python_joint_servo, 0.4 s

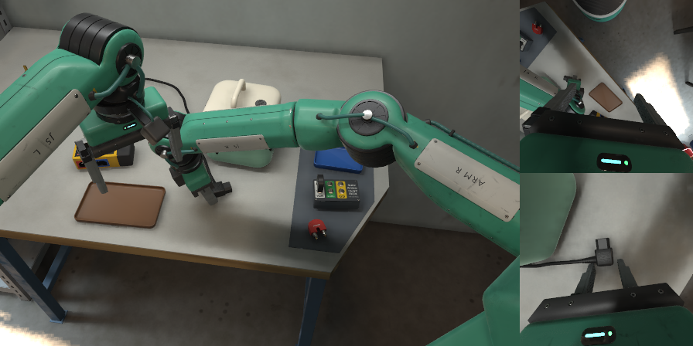R joints 92 -14 -120 40 -74 84 146, 698 73 876, -1 -26 -96, -100 7 -1, 42. L joints 114 42 -94 99 -71 99 -119, 574 212 1156, 0 0 -100, -7 100 0, 110. Torso joints 621. Camera 97 253 1665, 58 -30 -76, -46 -89 0
right.servo_j([1.607, -0.249, -2.101, 0.704, -1.285, 1.469, 2.552])
right.gripper.move(0.042)
left.servo_j([1.985, 0.740, -1.646, 1.721, -1.240, 1.724, -2.073])
left.gripper.move(0.110)
torso.move(0.621)

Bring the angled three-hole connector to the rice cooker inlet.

right.servo_j([1.614, -0.238, -2.112, 0.730, -1.281, 1.453, 2.565])
right.gripper.move(0.000)
left.servo_j([1.982, 0.741, -1.647, 1.723, -1.242, 1.721, -2.072])
torso.move(0.623)
